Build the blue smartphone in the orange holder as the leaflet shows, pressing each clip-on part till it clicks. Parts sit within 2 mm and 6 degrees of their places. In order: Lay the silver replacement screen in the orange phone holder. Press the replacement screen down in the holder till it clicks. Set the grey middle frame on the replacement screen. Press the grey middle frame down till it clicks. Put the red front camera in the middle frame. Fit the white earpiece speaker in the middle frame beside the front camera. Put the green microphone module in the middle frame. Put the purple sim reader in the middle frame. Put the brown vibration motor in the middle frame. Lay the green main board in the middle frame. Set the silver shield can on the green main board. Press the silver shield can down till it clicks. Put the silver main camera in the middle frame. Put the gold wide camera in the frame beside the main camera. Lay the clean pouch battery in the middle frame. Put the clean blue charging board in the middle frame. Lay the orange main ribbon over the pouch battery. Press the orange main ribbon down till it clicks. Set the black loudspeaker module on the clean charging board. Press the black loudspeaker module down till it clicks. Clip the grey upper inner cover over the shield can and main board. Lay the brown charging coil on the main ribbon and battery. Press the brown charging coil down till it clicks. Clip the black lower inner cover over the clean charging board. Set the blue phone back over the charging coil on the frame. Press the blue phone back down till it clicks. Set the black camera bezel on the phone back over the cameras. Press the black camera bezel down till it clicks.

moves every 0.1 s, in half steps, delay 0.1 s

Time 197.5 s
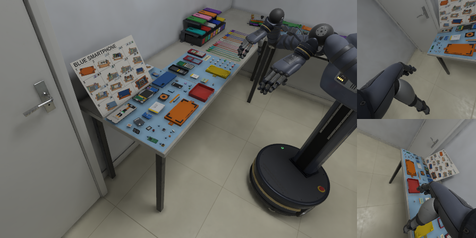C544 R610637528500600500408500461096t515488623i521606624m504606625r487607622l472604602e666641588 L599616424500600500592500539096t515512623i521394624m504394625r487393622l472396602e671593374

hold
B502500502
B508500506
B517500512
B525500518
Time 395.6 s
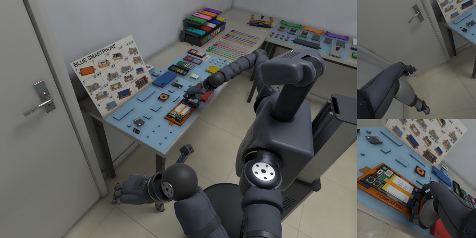C544 R531693481497600496416500554012t518528607i518565608m506544565r490542558l478541553e618637519 L483645318500600500593500462096t515512623i521394624m504394625r487393622l472396602e547635253

R500500498
R502502498
R502504498
R500506500
R500506500t500502499i501495497
R500506500
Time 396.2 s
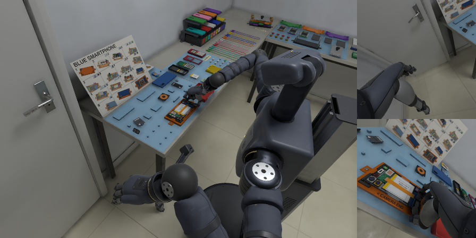C544 R531694481497600496416500554012t518528607i518565608m506544565r490542558l478541553e617637519 L483645318500600500593500462096t515512623i521394624m504394625r487393622l472396602e547635253

hold
hold
hold
Rt500501499i500497499
Rt500499500i500499500
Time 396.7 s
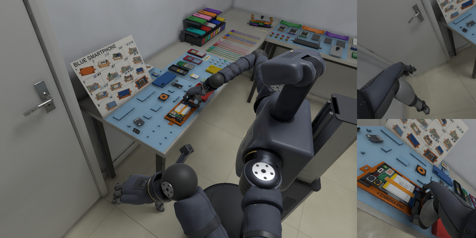C544 R531694481498600496416500554012t518528607i518565608m506544565r490542558l478541553e617637519 L483645319500600500593500462096t515512623i521394624m504394625r487393622l472396602e547635253

R500496500t500498500i500502500
R500494500t500497500i500503500
R500494500i500503500
R500492500i499502500m500499504r500500502l500499502
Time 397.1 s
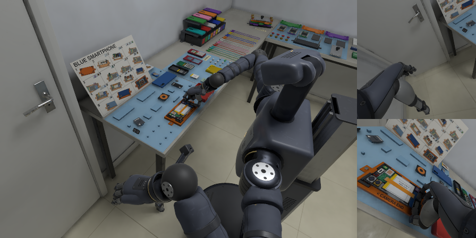C544 R531694481498600496416500554015t518526607i518567608m506544565r490542558l478541553e617637519 L483645318500600500593500462096t515512623i521394624m504394625r487393622l472396602e547635253

R500492500t499500500m500500506l500499504
R500494500m500500506r500497504
Rm500500505r500498504l501499504
hold
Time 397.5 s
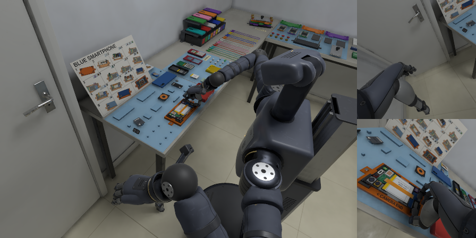C544 R531692481498600496416500554017t517525607i517569608m506544571r490541561l478540557e617637519 L483645318500600500593500462096t515512623i521394624m504394625r487393622l472396602e547635253

Rr500500502
Rr500500502l500500501
Rt501505500i501496500r500501502
Rt501511500i501495500
R500502502502498498500i500495500
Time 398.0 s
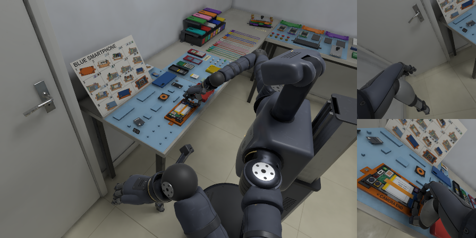C544 R531692481498600496416500554015t517526607i517568608m506543574r491539565l479539560e617637519 L483645318500600500593500462096t515512623i521394624m504394625r487393622l472396602e547635253

R503504504504494497500t500501500i500495500
R503504504506494497500t500498499i501495500
R503504504506494497500t500498500
R500504502t500502500
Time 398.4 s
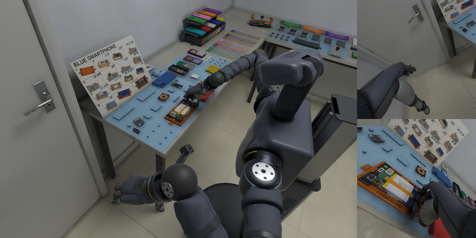C544 R531693482499600499414500551005t518532607i518561608m507543574r491540566l479539560e617637519 L483645318500600500593500462096t515512623i521394624m504394625r487393622l472396602e547635253

R500504502t500501500i500499500
R500504500t500504498i500495498m500500499r500500499l500500499
R500506500t500502500i499500500m500500501r499500500l501500500
R500508500t500504498i500496498m500500499r500500499l500500499
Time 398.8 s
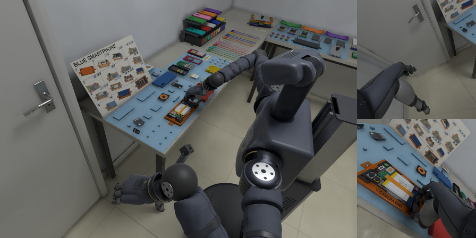C544 R531694482500600500413500550002t518534606i519558608m507543574r491540566l479539560e617637519 L483645318500600500593500462096t515512623i521394624m504394625r487393622l472396602e547635253

R500510500t500500501i500502501m500500501r500500501l500500501
R500512500
R502514500i499504502
R502518500i499504503
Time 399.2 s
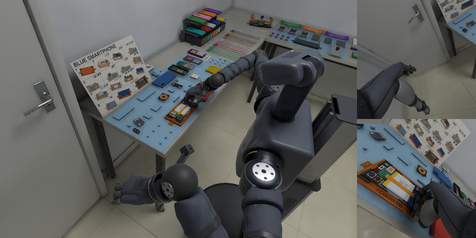C544 R531695482499600500413499550000t518537605i519556606m507543574r490540566l479539560e617638519 L483645318500600500593500462096t515512623i521394624m504394625r487393622l472396602e547635253

R502522502t500497503i499505503
R502524502i499505504
Rt500496504
Ri499506505
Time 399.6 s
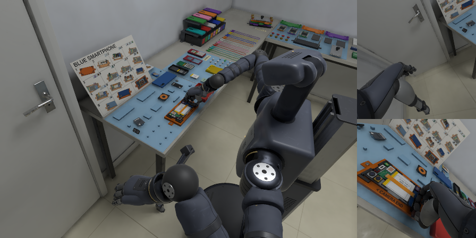C544 R531695482498600500413498550000t518537604i519556605m507543574r490540566l479539560e618638519 L483645318500600500593500462096t515512623i521394624m504394625r487393622l472396602e547635253

Rt500495504i498506505
Rt500494505i498507506
R500514502
R502506502t500493505i498508506
R500498502t500493505i498508506
R502490502i498508505
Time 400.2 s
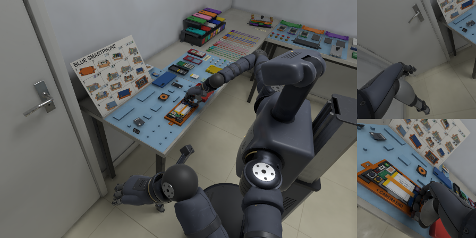C544 R531694482499600500413499550001t518535607i518558608m507543574r490540566l479539560e618638519 L483645318500600500593500462096t515512623i521394624m504394625r487393622l472396602e547635253

R502488502
R500488500t500501499i499503501
R500490500t500504497i501496497
R500494500t500504497i501494496
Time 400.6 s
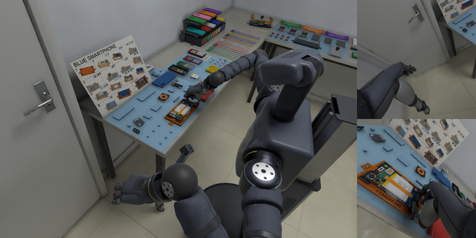C544 R531692482500600500413500550008t518532609i517565612m507543574r490540566l479539560e618637519 L483645318500600500593500462096t515512623i521394624m504394625r487393622l472396602e547635253

Rt500503498
hold
Ri500499499
hold
Rt500494500i500505499
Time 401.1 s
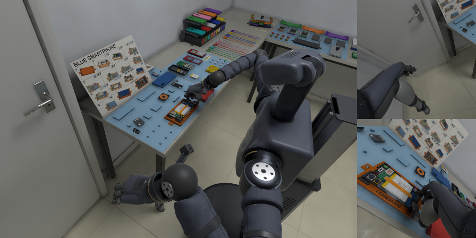C544 R531691482500600500413500550001t518536607i518559608m507543574r490540566l479539560e618637519 L483645318500600500593500462096t515512623i521394624m504394625r487393622l472396602e547635253

Rt499487500i498512500
R500502500
R500504498500498500500i499506500
R497504496500496500500
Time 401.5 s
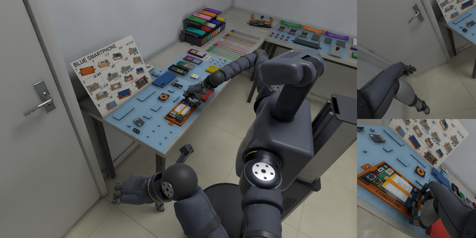C544 R531692482500600500413500550018t517524607i517570608m507543574r490540566l479539560e618637519 L483645318500600500593500462096t515512623i521394624m504394625r487393622l472396602e547635253

R497504496500496500500
R497506496500496500500
R497506496500496500500
R500506498500496500500
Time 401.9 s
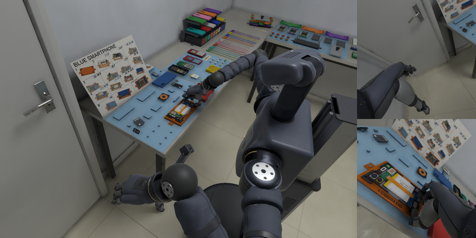C544 R530693481500600500412500547019t517523607i517570608m507543574r490540566l479539560e617637519 L483645318500600500593500462096t515512623i521394624m504394625r487393622l472396602e547635253

R500504498
hold
R500504500
R500508500
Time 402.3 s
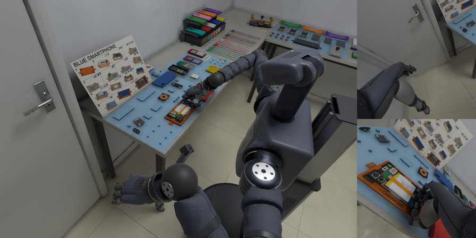C544 R530693481500600500411500546019t517523607i517570608m507543574r490540566l479539560e617637519 L483645318500600500593500462096t515512623i521394624m504394625r487393622l472396602e547635253

R500506500
R500504500
hold
hold
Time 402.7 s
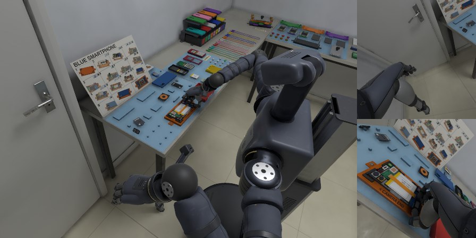C544 R530695481500600500411500546019t517523607i517570608m507543574r490540566l479539560e617638519 L483645318500600500593500462096t515512623i521394624m504394625r487393622l472396602e547635253

hold
Rt501505500i501495500
hold
Ri501495500
Rt500502500i500495500
Rt499497500i500495500
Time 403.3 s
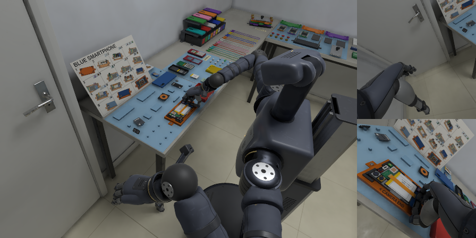C544 R530695481500600500411500546013t517527607i518566608m507543574r490540566l479539560e617638519 L483645318500600500593500462096t515512623i521394624m504394625r487393622l472396602e547635253

Rt500498499i500499499l500500499
Rt500502499i501497498m500500498r500500498l500500498
Rt500506498i501495497m500500497r500500497l501500497
Rt500506498i501494497m500500497r500500497
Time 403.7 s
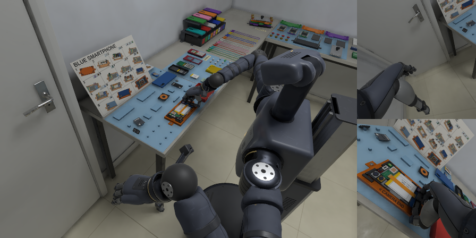C544 R530695481500600500411500546012t517526606i518564608m507543573r490540565l478539559e617638519 L483645319500600500593500462096t515512623i521394624m504394625r487393622l472396602e547635253

Rt500507498i501491497m500500497r500500497l501501497
Rm500500497r500500497
Rm500500497r500500497l500500498
Rt501506497m500500497r500500497l500500498
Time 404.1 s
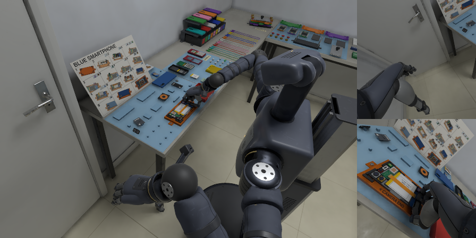C544 R530695481500600500411500546012t517527607i517565609m507543569r490540562l479540555e617638519 L483645318500600500593500462096t515512623i521394624m504394625r487393622l472396602e547635253

hold
Ri502491496m500500497r500501497l500501498
hold
Rm500500497l500501498
Rm500501498r499501498
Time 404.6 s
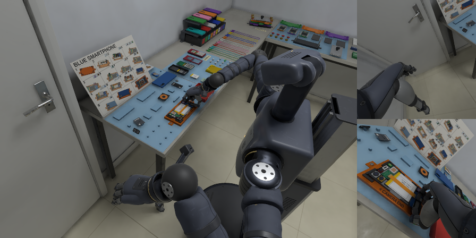C544 R530695481500600500411500546012t517527607i518565609m507543565r491541558l479541553e617638519 L483645318500600500593500462096t515512623i521394624m504394625r487393622l472396602e547635253

R500502500500502500500
R500502500500506500500
R500502500500508500500m500501499r500502499l500501499e490492500
R500502500500510500500
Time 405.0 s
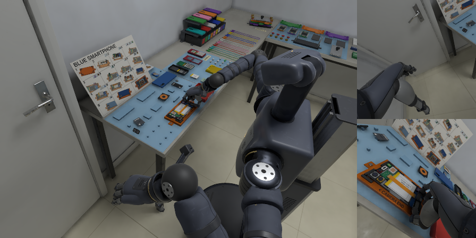C544 R530695481500600500412500548012t517527607i518565609m507544563r490542556l478541551e617638519 L483645318500600500593500462096t515512623i521394624m504394625r487393622l472396602e547635253

R500502500500512500500
R500502500500510500500
R500502500500508500500
hold
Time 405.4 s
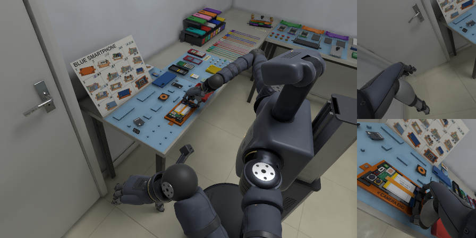C544 R530695481500600500416500554013t516527607i518565609m507545563r490543556l478542551e614637519 L483645318500600500593500462096t515512623i521394624m504394625r487393622l472396602e547635253

hold
hold
Rt503510496i501488494
Rt504512495i502486493
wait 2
R500502500500504498500
R500502500500508498500
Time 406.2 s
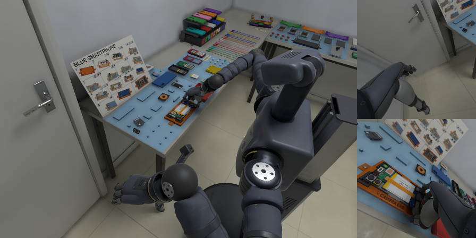C544 R530695481500600500416500555012t516528607i519565609m507545563r490543556l478542551e614637519 L483645318500600500593500462096t515512623i521394624m504394625r487393622l472396602e547635253

R500504500500510500500
R500504500500510500500
R500504502500510500500
hold
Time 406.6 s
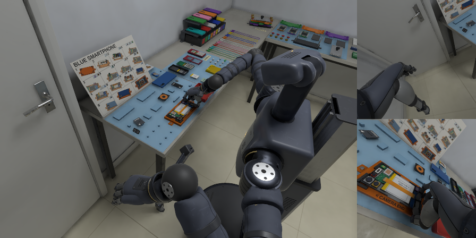C544 R530695481500600500420500560012t515528607i519565609m507545563r490543556l478542551e612636519 L483645318500600500593500462096t515512623i521394624m504394625r487393622l472396602e547635253

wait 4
Rt506512494
hold
hold
R500500500500500500500
hold
hold
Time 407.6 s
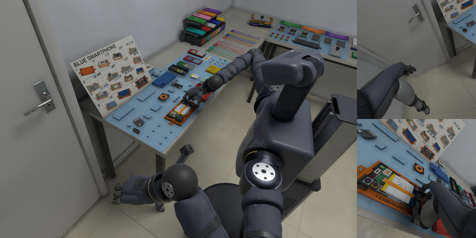C544 R530694481500600500420500561012t515528607i519565609m507545563r490543556l478542551e611636519 L483645318500600500593500462096t515512623i521394624m504394625r487393622l472396602e547635253

hold
R500502500t504508497i500491496
R500502502500500500500t501501499i500498499
R500502502500496500500t500499500i500501500
R500502502500494500500t500497500i500503500
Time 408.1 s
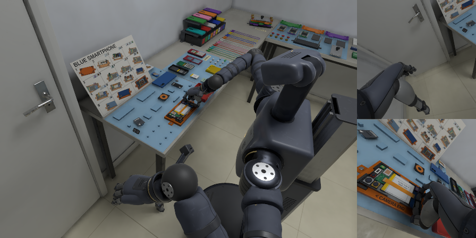C544 R530695481500600500420500559013t515527607i519565609m507545563r490543556l478542551e612636519 L483645318500600500593500462096t515512623i521394624m504394625r487393622l472396602e547635253

R500502500500492500500t499495500i500504500
R500500500500492500500t500496500i500505500m500499502r500499502l500499501
R500498500500492500500i499505500
Ri499504500
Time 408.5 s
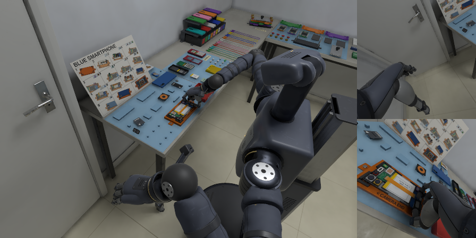C544 R530695481500600500416500555019t515523607i519569608m507545564r490542557l478542551e614637519 L483645318500600500593500462096t515512623i521394624m504394625r487393622l472396602e547635253

R500500500500498500500t500501500i499502500m500500503r500500502l500500501
Rt501501500i499499500m500499506l500500503
Ri499498499m500500506r500497504l501499503
Rm500500506r500497504l501498505
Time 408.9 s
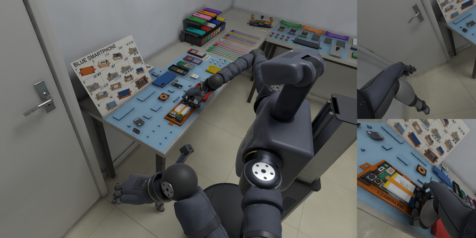C544 R530695481500600500415500553019t516523607i518571608m507543569r490542559l478541553e614637519 L483645318500600500593500462096t515512623i521394624m504394625r487393622l472396602e547635253

Rr500498504
R500496500t501500499l501499504
R500494500m500500501r500500502l500500502
R500492500r500500502l500500502
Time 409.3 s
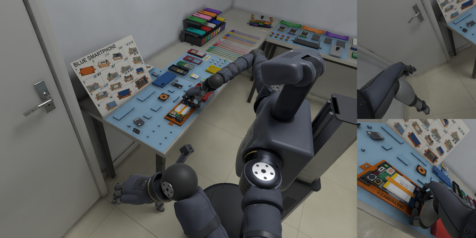C544 R530694481500600500415500553018t517524607i517570608m507544573r490539564l479539558e614637519 L483645319500600500593500462096t515512623i521394624m504394625r487393622l472396602e547635253

R500490500m500500501
R500488500r500501501
R500488500r500501501
R500492500
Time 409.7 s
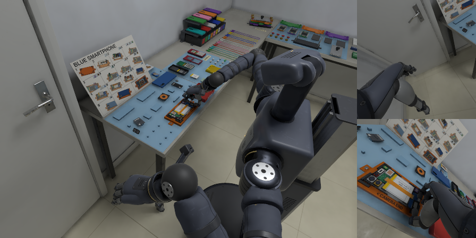C544 R530692481500600500415500553018t517524606i517570608m507544574r490540565l478539560e615636519 L483645318500600500593500462096t515512623i521394624m504394625r487393622l472396602e547635253

R502496500
hold
hold
hold
R487500494500502500500t500505500i500495500
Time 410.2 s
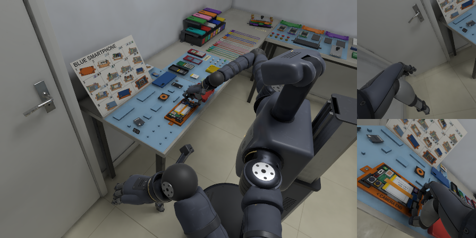C544 R531691481500600500415500553018t517524606i517570608m507544574r490540566l478539560e615636519 L483645318500600500593500462096t515512623i521394624m504394625r487393622l472396602e547635253

R472500486500504500500
R445500474500506500500i500495500
R422500463500510500500i500497500
R395500451500514500500t500501500e357480475
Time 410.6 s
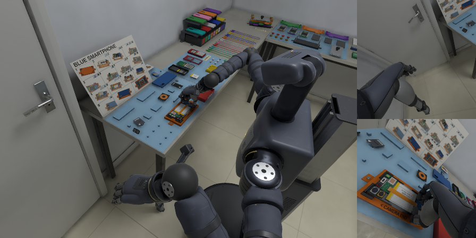C544 R522691477500600500417500556011t517528606i517565608m507544574r490540566l478539560e605635519 L483645319500600500593500462096t515512623i521394624m504394625r487393622l472396602e547635253

R378498442500516500500t500502500i500499500e344480457
R365498436500516500500t500500499i500497499e343488437
R360500432500516502500t501506498i501492497m500500498r500500498l501500498e350498420
R362500434502518502500t501501499i501498499m499500500r499500500l501500500e367504411
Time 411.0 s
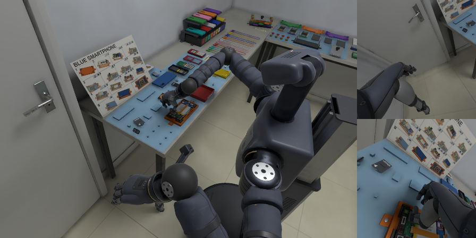C544 R495691464501600499425501566008t517530606i518562607m507544574r490540566l478539560e572632509 L483645318500600500593500462096t515512623i521394624m504394625r487393622l472396602e547635253

R371500437502516500500t500500501i499503501r500500501e384504402
R389504446500514502500i499505502m500500501r500500501l500500501
R410510457500510502500t500499501
R439516473500508502500
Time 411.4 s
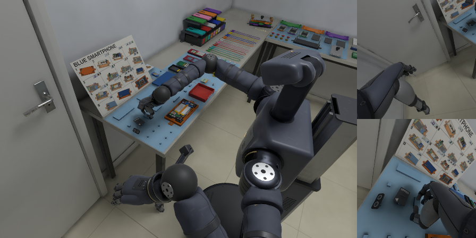C544 R469692451501600500433501574008t517531606i518563608m506544574r490540566l479539560e547633489 L483645318500600500593500462096t515512623i521394624m504394625r487393622l472396602e547635253

R463518485
R483516495
R496514501
R500508502
